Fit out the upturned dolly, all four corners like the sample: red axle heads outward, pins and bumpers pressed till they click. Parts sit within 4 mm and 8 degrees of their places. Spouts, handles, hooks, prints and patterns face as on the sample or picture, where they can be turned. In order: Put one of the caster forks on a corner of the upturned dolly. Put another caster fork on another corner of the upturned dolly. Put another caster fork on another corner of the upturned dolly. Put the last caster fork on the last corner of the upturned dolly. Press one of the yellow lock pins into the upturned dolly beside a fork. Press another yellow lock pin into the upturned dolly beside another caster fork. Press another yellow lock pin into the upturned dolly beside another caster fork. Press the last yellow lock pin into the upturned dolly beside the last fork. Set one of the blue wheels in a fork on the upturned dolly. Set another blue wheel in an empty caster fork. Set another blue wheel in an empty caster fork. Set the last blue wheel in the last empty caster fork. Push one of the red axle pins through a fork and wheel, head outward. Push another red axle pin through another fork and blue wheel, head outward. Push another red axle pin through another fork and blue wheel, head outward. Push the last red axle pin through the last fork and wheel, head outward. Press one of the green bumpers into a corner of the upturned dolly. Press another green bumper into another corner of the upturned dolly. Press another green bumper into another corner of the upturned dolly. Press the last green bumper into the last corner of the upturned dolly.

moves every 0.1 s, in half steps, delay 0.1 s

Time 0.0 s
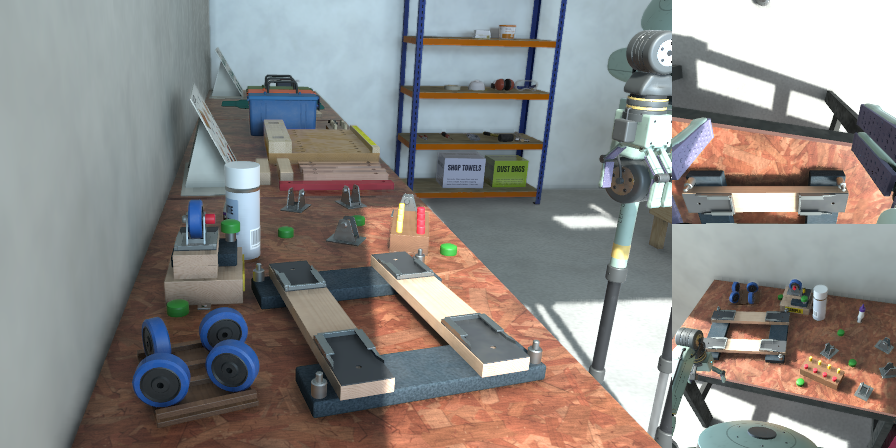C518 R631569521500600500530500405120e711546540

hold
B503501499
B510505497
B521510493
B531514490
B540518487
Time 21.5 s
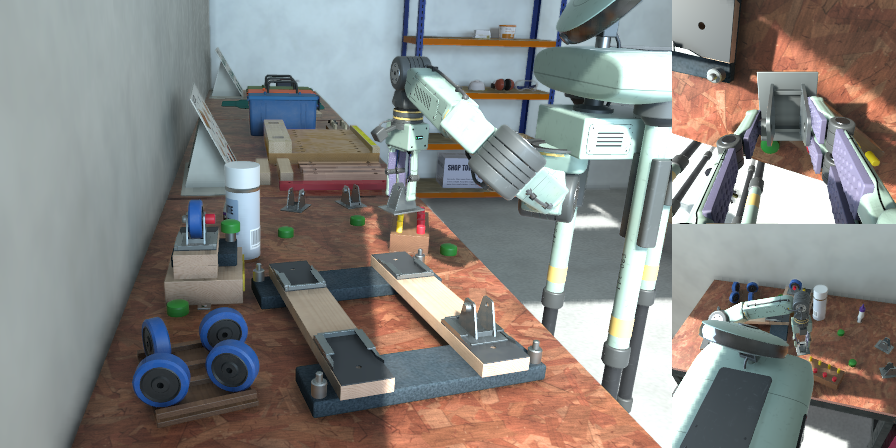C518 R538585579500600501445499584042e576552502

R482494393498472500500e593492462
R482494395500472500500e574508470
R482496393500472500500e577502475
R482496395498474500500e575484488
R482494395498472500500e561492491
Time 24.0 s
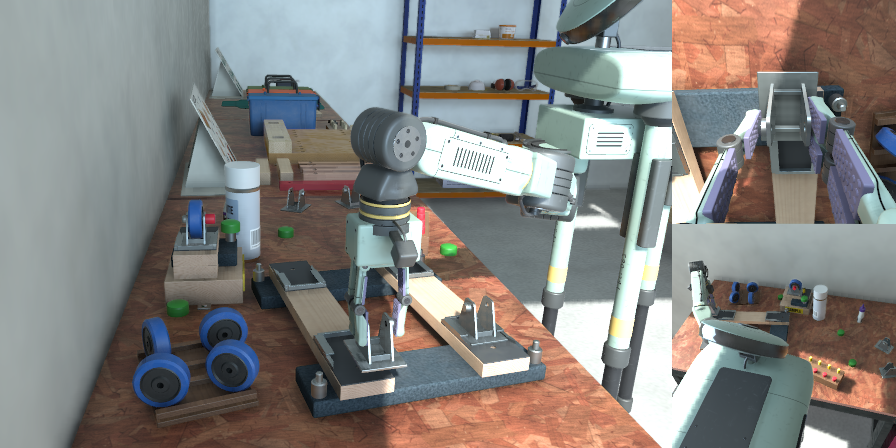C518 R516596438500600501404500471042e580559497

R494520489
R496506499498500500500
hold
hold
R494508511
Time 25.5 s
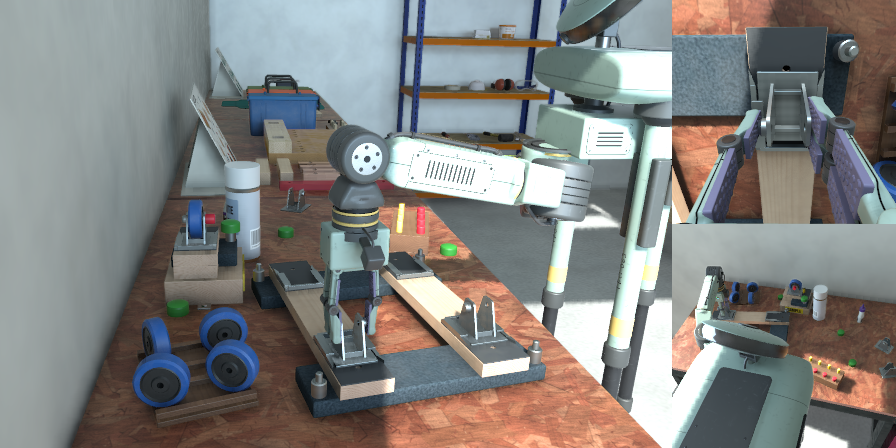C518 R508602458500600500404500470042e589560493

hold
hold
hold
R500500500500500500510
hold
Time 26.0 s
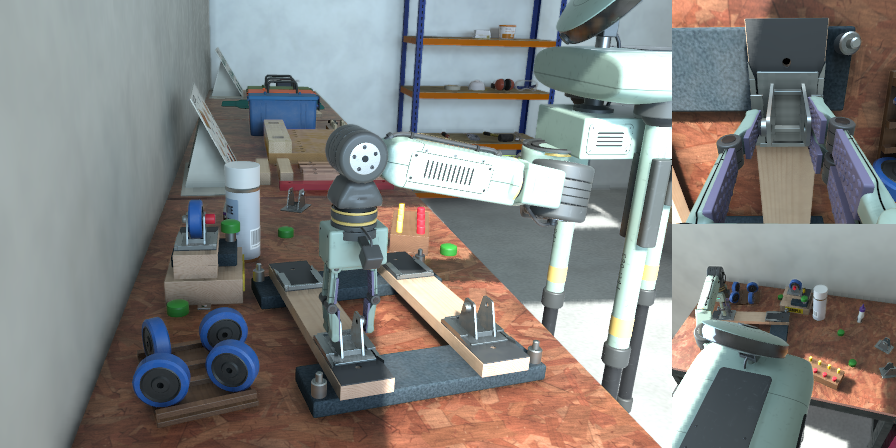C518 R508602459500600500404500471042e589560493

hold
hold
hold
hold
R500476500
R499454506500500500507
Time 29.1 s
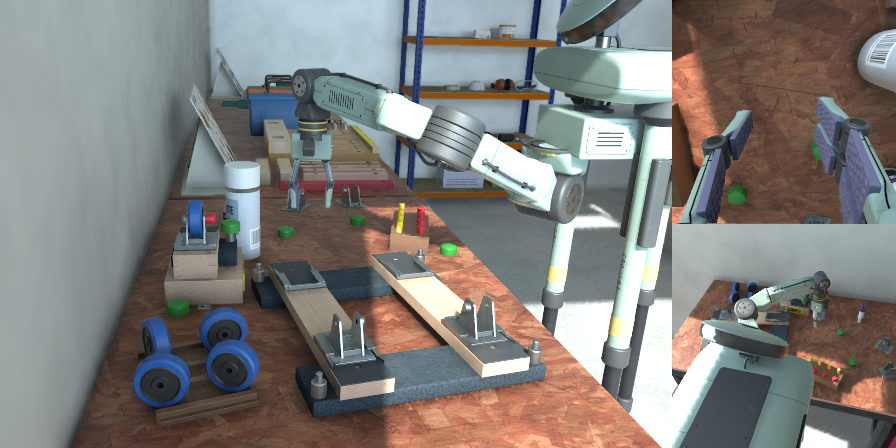C518 R489594592501600499400501507059e550546527

R485504607502510500500e456504578
R486506608502508500500e457506583
R486506608500508502500e461506587
R485508607500508502500e466508590
R483508607500508502500e471512595
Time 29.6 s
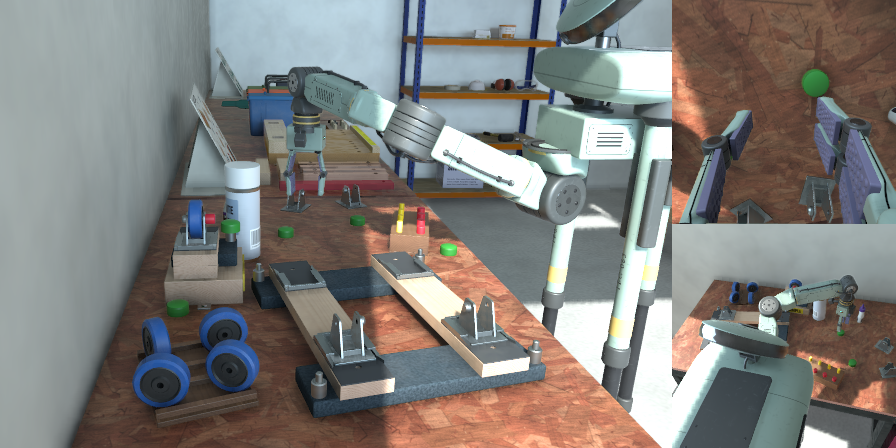C518 R485595623501600499401501516059e537547550

R484508609500510502500e476514600
R484508609502510502500e481516605
R484510609502508502500e490516610
R485512607500508502500e499520612
R485512607500510502500e506524619
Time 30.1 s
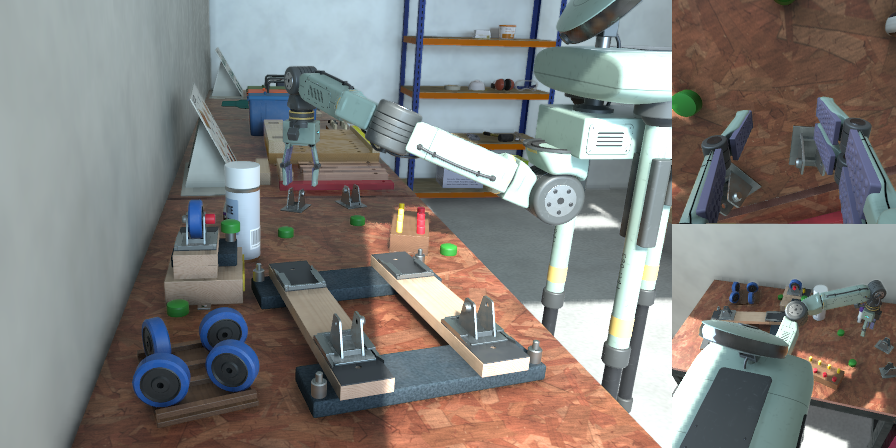C518 R481598652501600500403501524059e531551579

R486514596500508502500e514526617
R487516572500506502500e517522592
R490516547e516516562
R494510523502502502500
hold
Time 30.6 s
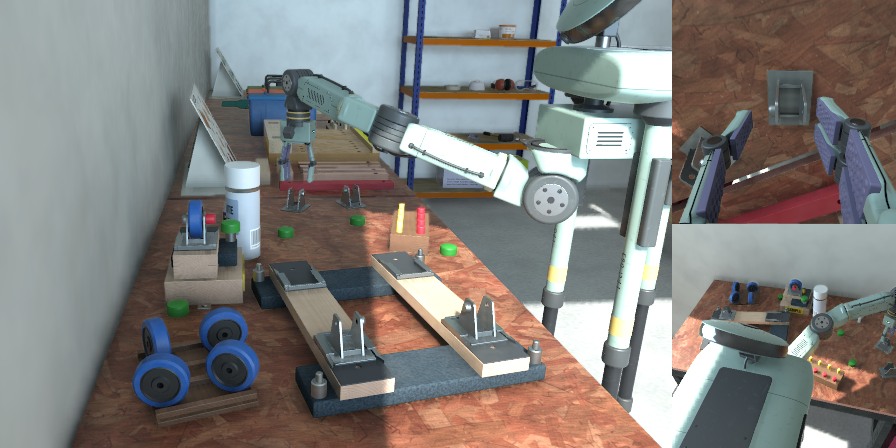C518 R478601675501600499405501530059e535557608

hold
hold
R498514500
R498532498
R500540498
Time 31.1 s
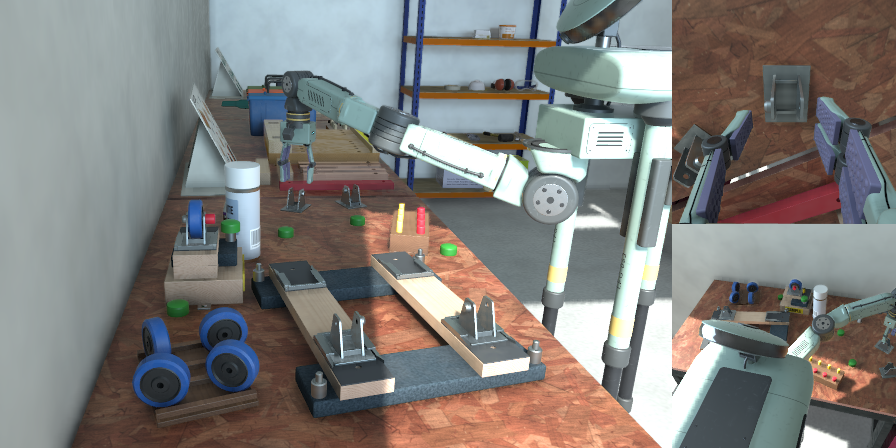C518 R477603676500600500405500531059e534558608

R500540500
R500536500
R500530500
R500516500
R500504500
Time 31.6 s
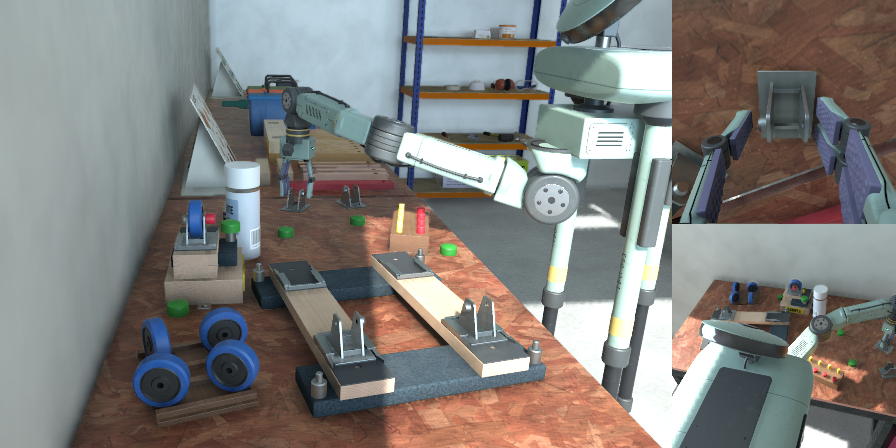C518 R477613676500600500405500531059e532563605

hold
R500500500500500500474
hold
hold
hold
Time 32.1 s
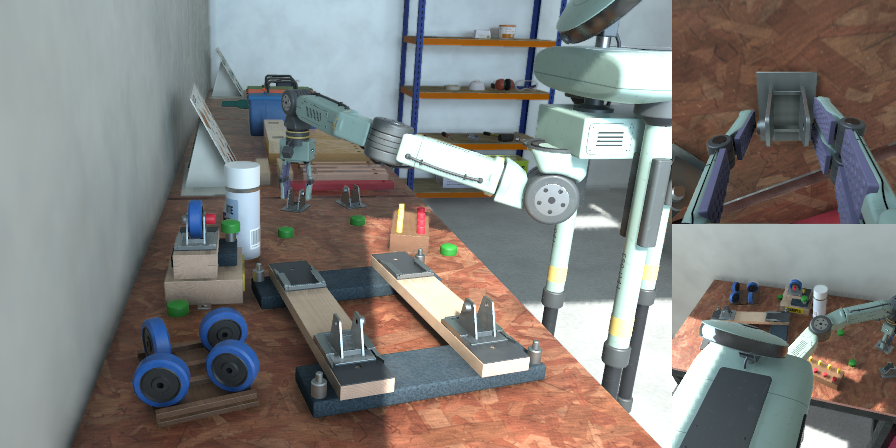C518 R477614676500600500405500531046e532563604

hold
hold
hold
hold
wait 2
R501480496
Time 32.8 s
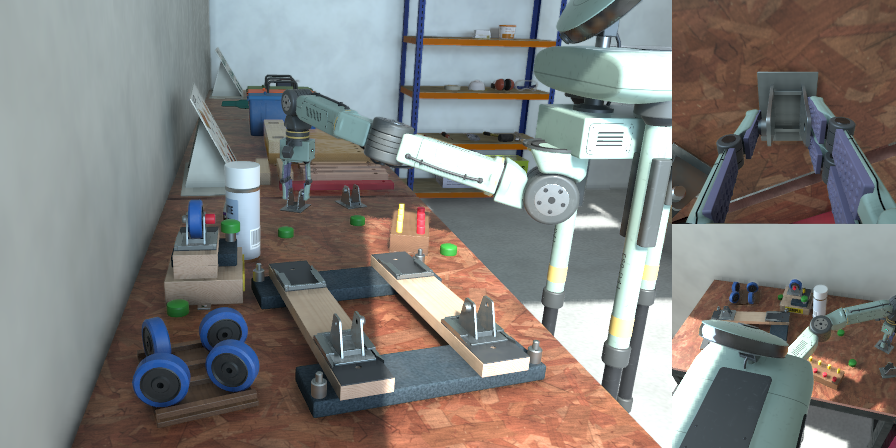C518 R477614676500600500405500531042e532563604

R501462486500498500500
R501458451500494500500e494468448
R501468416500488500500e487464407
R501474396500486500500e487470388
R503480396500486498500e496476393
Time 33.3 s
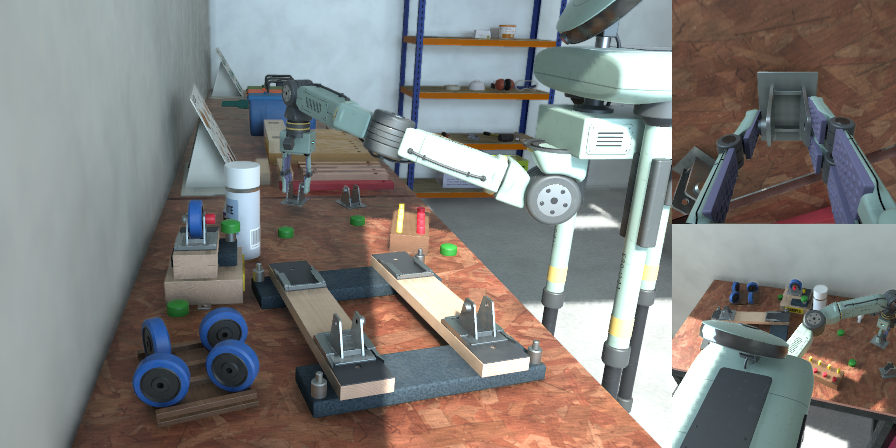C518 R477606663499600500403499525042e530556587

R502484394500484498500e503480396
R502484392500484498500e507482399
R502488394500486498500e513484406
R502488394500486498500e519486409
R502488394500486500500e523486414
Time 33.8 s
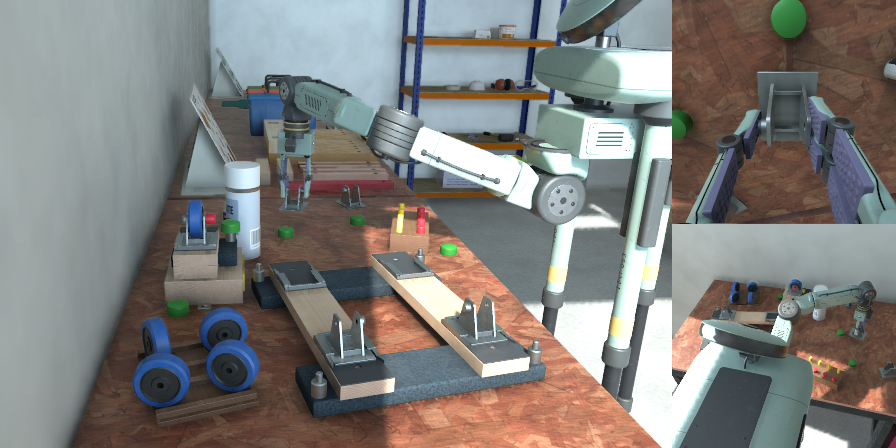C518 R478602637500600500401500513042e532552565

R502488394500486500500e525488418
R501490396500486498500e529490425
R500490394498484498500e533492427
R503490396498486500500e536492430
R503490396500486500500e538494434
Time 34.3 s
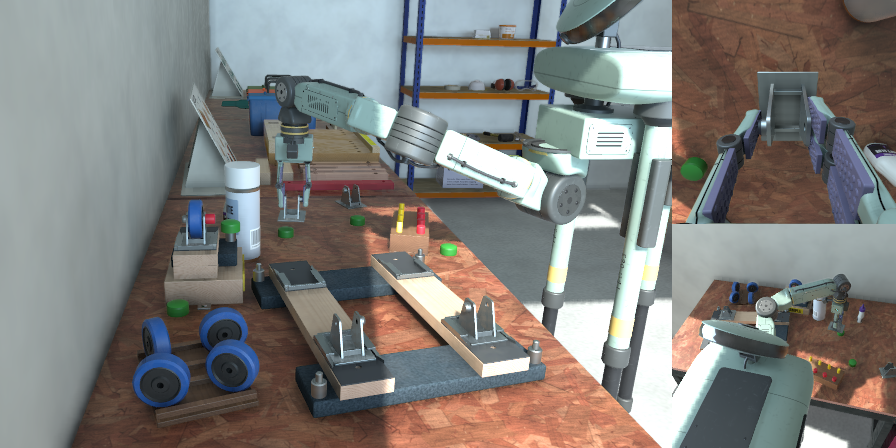C518 R479599608500600500400500499042e540549542

R502490394500486498500e539496438
R503492396500486498500e538496444
R503492396500486500500e541498446
R501492396500486500500e540500452
R501494398500486500500e539500456
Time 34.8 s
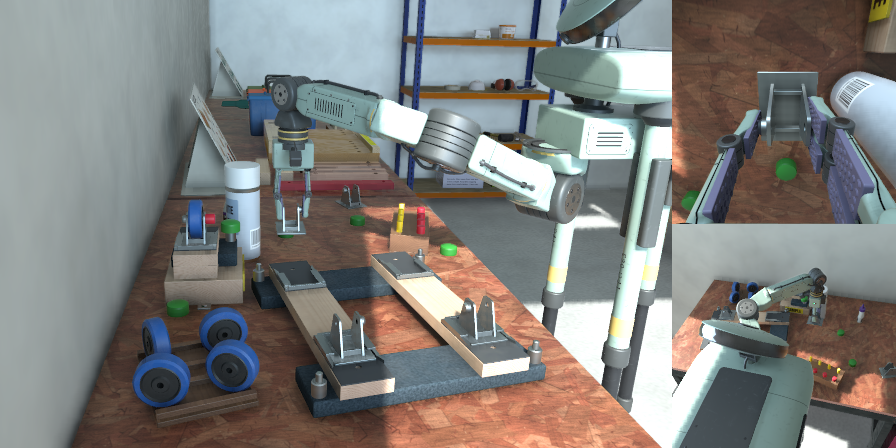C518 R480597579500600500401500485042e551548524

R501496396498484500500e539500458
R502500402498486500500e534502465
R503504408500488498500e531506470
R501510431500490498500e522508478
R500512459498494500500
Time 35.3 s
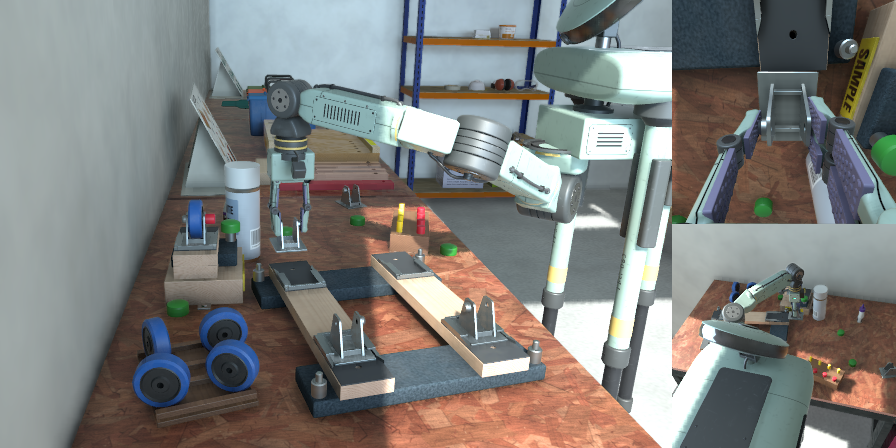C518 R480597551500600500404500473042e561549513

R501508482
hold
R500500500500500500500
hold
hold
R502508489
